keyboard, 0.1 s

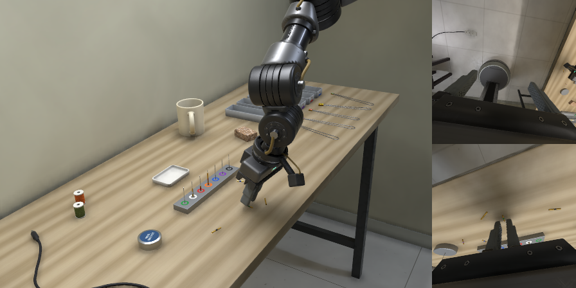R 45 537 851, -30 93 23, -62 0 -78, 12. L 419 195 572, 0 100 0, -78 0 63, 110. Camera 562, -2 43 90, 100 5 0

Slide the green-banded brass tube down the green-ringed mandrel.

R> f3
